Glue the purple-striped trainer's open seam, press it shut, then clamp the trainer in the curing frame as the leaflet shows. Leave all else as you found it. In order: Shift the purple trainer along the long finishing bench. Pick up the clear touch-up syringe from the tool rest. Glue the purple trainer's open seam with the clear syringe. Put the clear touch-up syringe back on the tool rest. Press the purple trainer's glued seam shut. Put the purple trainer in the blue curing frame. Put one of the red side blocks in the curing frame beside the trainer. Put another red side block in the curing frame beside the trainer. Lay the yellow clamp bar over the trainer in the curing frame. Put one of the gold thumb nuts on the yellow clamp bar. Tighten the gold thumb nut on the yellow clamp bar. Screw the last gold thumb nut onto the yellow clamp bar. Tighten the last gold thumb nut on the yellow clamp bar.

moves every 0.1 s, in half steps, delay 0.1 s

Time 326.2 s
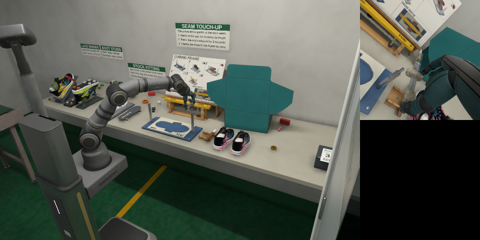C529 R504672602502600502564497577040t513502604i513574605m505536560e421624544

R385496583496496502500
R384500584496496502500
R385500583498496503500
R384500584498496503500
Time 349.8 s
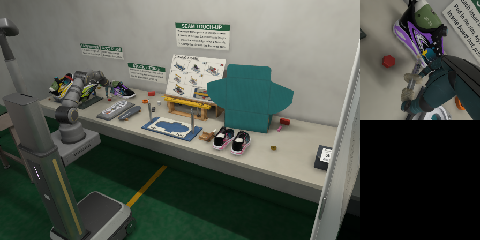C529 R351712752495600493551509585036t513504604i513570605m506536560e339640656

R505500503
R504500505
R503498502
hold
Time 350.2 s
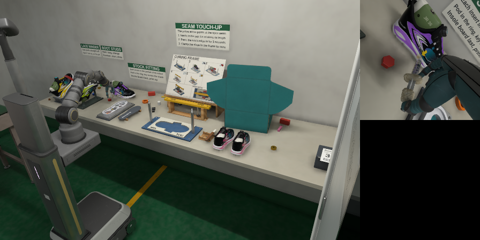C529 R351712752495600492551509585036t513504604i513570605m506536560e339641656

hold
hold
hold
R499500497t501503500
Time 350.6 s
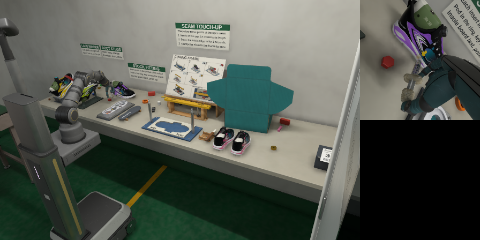C529 R351712752495600492551509585036t513504604i513570605m506536560e339641656

R501500496
hold
R502500494t500503500
R503500495
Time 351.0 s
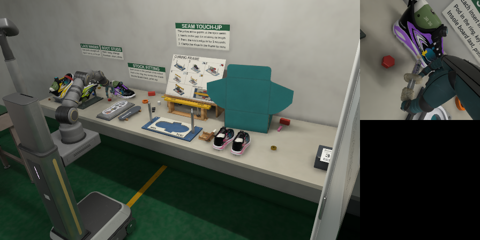C529 R351712752496600493551509585035t513505604i513570605m506536560e339641656

hold
hold
hold
hold
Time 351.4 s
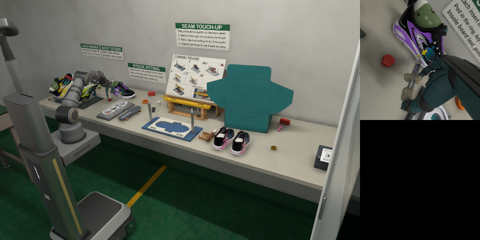C529 R351712751496600493551509585035t513505604i513570605m506536560e339640656

hold
hold
hold
hold
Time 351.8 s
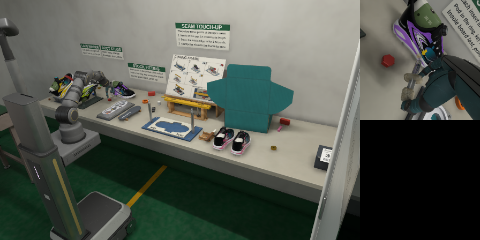C529 R351712751495600493551509585035t513505604i513570605m506536560e339640656

R500496500
R502496501
R503496502
hold
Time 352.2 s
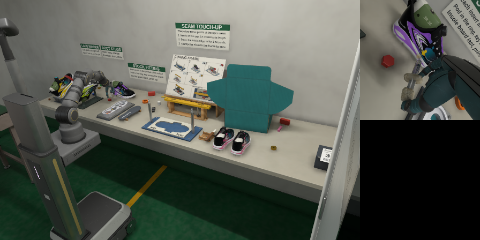C529 R351712752496600493551509585035t513505604i513570605m506536560e339640656

hold
hold
hold
hold
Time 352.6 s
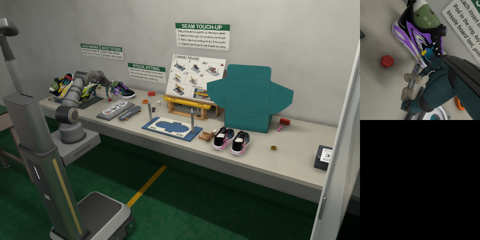C529 R351711752495600493551509585035t513505604i513570605m506536560e339641656

hold
R501500498
R499500497
hold
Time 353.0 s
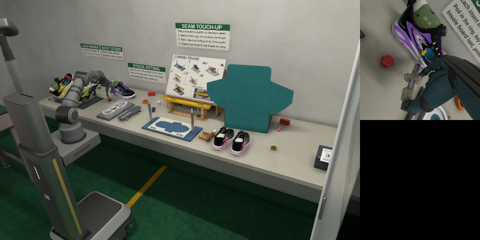C529 R351712752495600493551509585035t513505604i513570605m506536560e339641656

R499498494
R502498494
R503498495
hold
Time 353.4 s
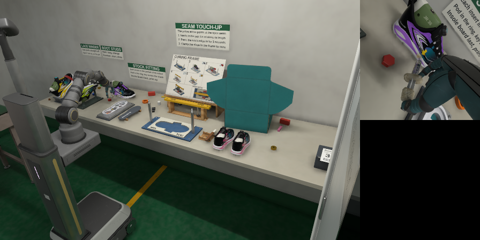C529 R351712751496600493551509586035t513505604i513570605m506536560e339640656

hold
hold
hold
hold
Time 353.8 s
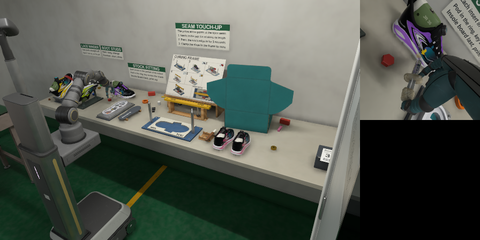C529 R351712751496600493551509585035t513505604i513570605m506536560e339640655

R502500501
R503500502
R504500505
hold
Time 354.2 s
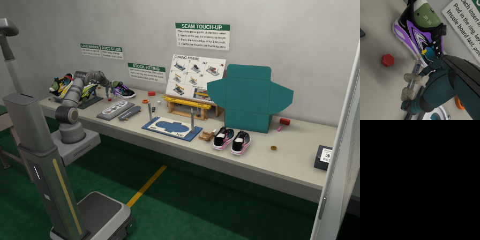C529 R351712751495600492551509585035t513505604i513570605m506536560e339640656

hold
Rt499502500
hold
hold
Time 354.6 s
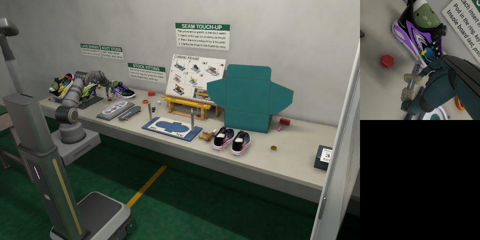C529 R352712752495600492551509585035t513505604i513570605m506536560e339641656

hold
R501498498t500503500
R501498496
hold
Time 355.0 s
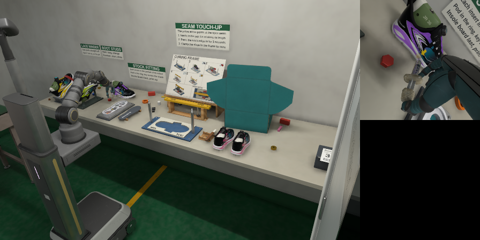C529 R352712752496600493551509585035t512505604i513570605m506536560e339641656

R502500494
R503500495
R503500495
hold
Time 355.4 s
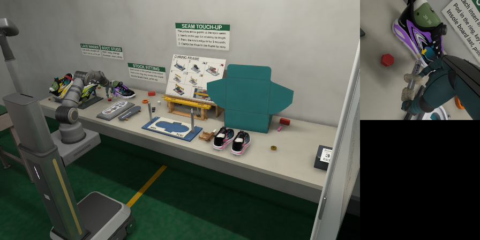C529 R352712751496600493551509585035t513505604i513570605m506536560e339640655

hold
hold
R503498499
R504496501
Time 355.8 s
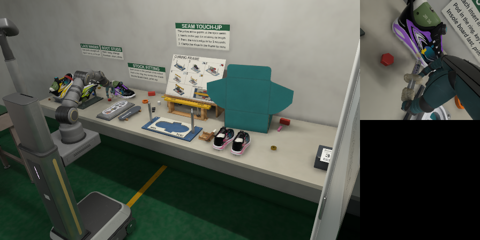C529 R352712751496600493551509585035t513505604i513570605m505536560e339640655

R503496502
R505496503
R503498502
hold
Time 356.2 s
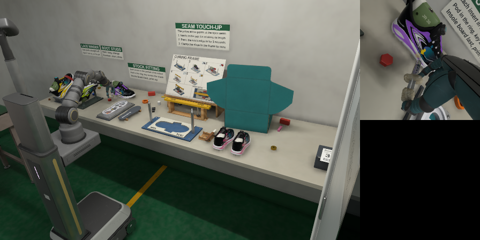C529 R352712751495600492551509585035t513505604i513570605m506536560e340640655

hold
Rt501502500
hold
hold
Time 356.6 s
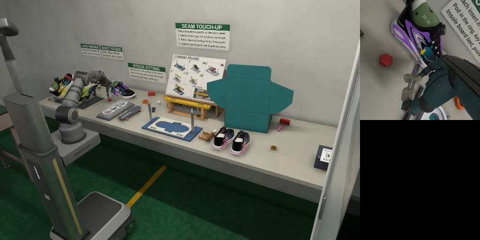C529 R352712751495600492551509585035t513505604i513570605m506536560e340640656

R501498498
R499498497
R498498496
hold
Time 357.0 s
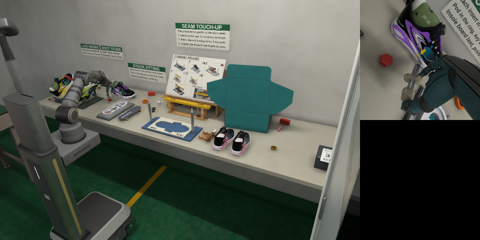C529 R352712751495600492551509585035t513505604i513570605m506536560e340640655

R497498498
hold
hold
R500500500
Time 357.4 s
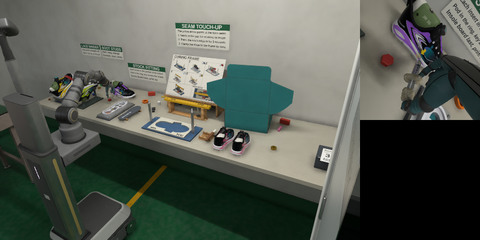C529 R351711751496600493551509585035t513505604i513570605m506536560e339640655

hold
hold
hold
R504498501t500504500i500497500
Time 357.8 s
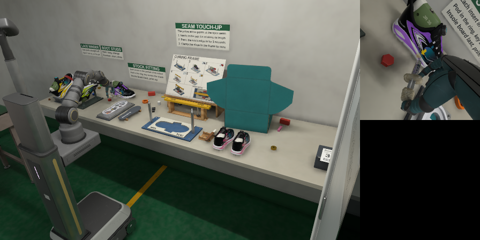C529 R351712751496600492551509585035t513505604i513570605m506536560e339640655

R506498502
hold
R503498502
hold
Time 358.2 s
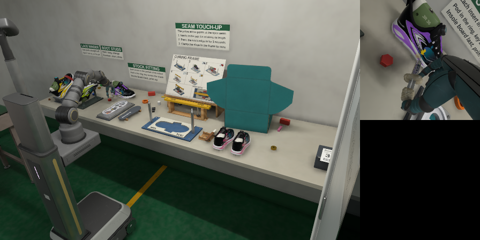C529 R352712751495600492551509585034t513506604i513570605m506536560e340640656

hold
hold
R503500499
hold
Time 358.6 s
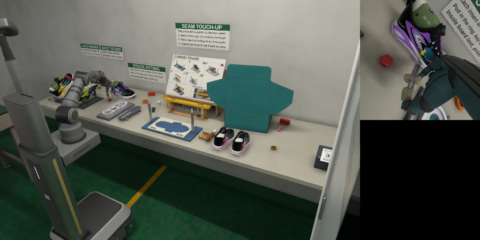C529 R352711752495600492551509585034t513506604i513569605m506536560e339640656

hold
hold
hold
hold
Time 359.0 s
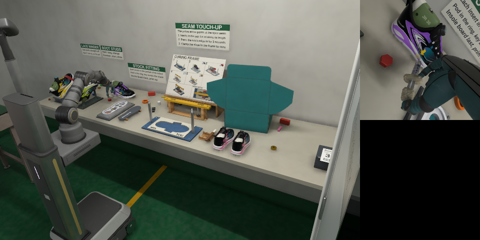C529 R352712752496600493551509585034t513506604i513569605m506536560e340640656

hold
hold
hold
R501498498
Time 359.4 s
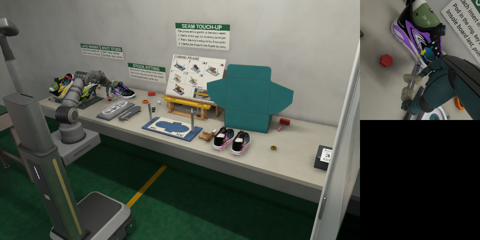C529 R352712752496600493551509585034t513506604i513569605m506536560e340640656

R499498497
R497498498
R494498498
R494498501
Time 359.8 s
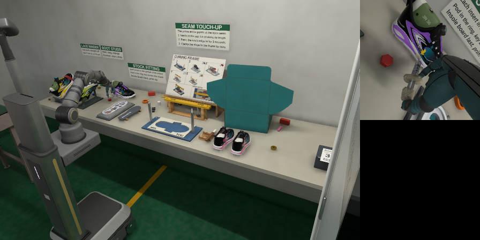C529 R352712751495600493551509585034t513506604i513569605m506536560e339640656

R494498501
hold
hold
R500498500
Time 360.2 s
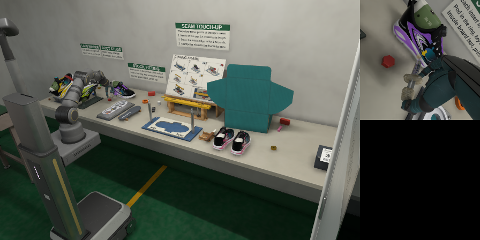C529 R351711752496600492551509585034t513506604i513569605m506536560e339640656

hold
hold
hold
R503498502
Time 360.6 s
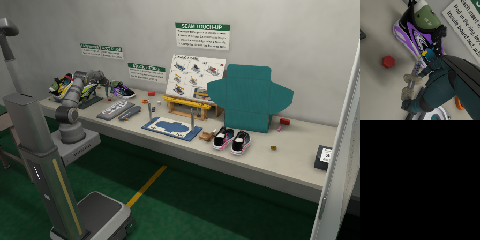C529 R351711752496600492551509585034t513506604i513569605m506536560e339640656

R505498503
R507500504
R507500504
hold
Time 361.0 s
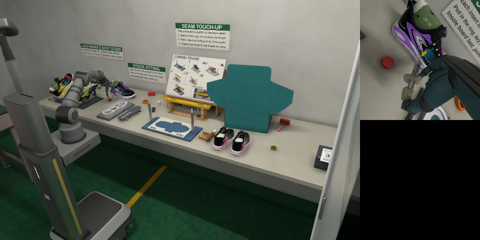C529 R351711752495600492551509585034t513506604i513569605m506536560e339641656

hold
hold
hold
hold
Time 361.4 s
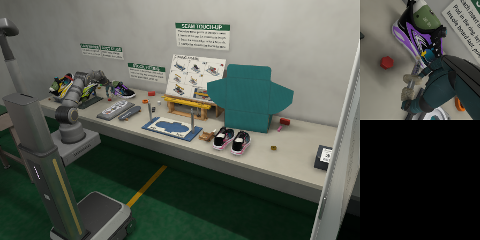C529 R351711753495600492551509585034t513506604i513568605m506536560e339641657

R501500498
R498498496
R494498491
R490496486
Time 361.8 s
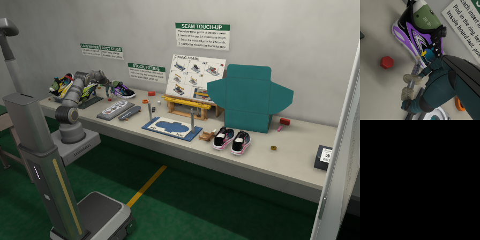C529 R351711752495600493551509585033t513506604i513568605m506536560e339641656

R488490482
R485486478
R484480477
R484476477
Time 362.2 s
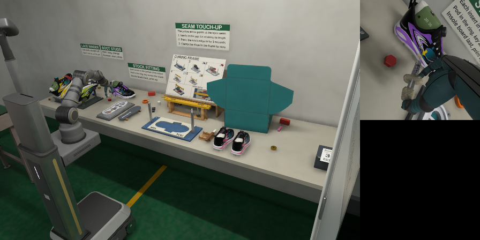C529 R349710750496600493551509585033t513507604i513568605m506536560e338638655

R489480483
hold
hold
hold
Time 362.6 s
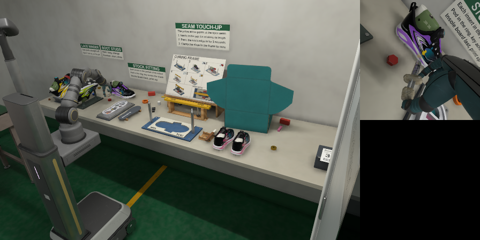C529 R347707747496600493551509585033t513507604i513568605m506536560e337634652

hold
hold
hold
hold
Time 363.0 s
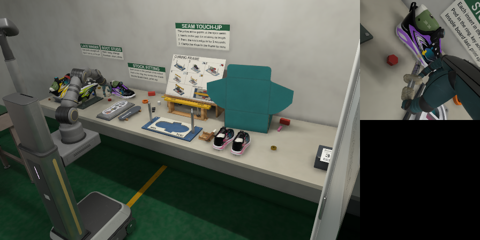C529 R347707747496600493551509585033t513507604i513568605m506536560e337634652

R501474498
R505452496
R526432479504500498500
R553430460507500497500e521452449
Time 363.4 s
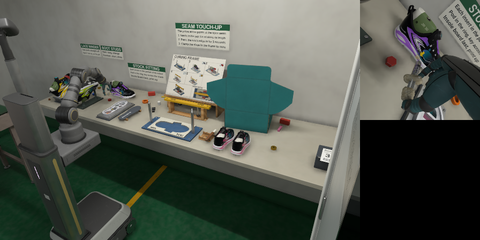C529 R347703747495600493551509585033t513507604i513568605m506536560e337634651

R580436438508502496500e527442429
R596442427511502495500
R605448418510502492500
R607450417512502493500
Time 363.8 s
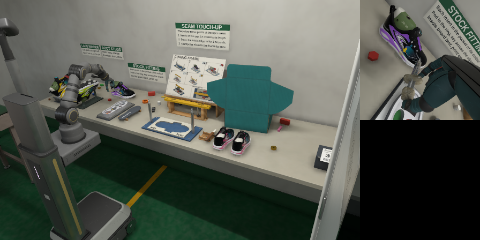C529 R357694739498600497552504585033t513507604i513568605m506536560e341625642

R608450416510502492500
R607450417512502493500
R607450417512502493500
R607452417512504493500
